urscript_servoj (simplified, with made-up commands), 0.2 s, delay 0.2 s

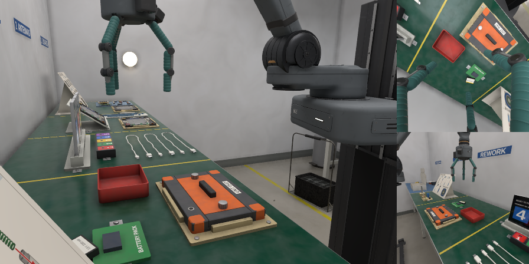R joints -16 1 22 85 -26 86 -109, 576 131 241, 1 -1 -100, -99 -14 -1, 128. Torso joints 741. Base. Camera 487 709 286, -8 -97 -22, -100 8 0
servoj([-0.2711, 0.0232, 0.3804, 1.4904, -0.4460, 1.4980, -1.8956])
rq_move(0)
set_torso([0.741])
set_base([0.000, 0.000, 0.0000])

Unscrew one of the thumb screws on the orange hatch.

servoj([-0.2702, 0.0235, 0.3810, 1.4894, -0.4473, 1.4986, -1.8966])
set_base([-0.034, 0.117, -0.1342])
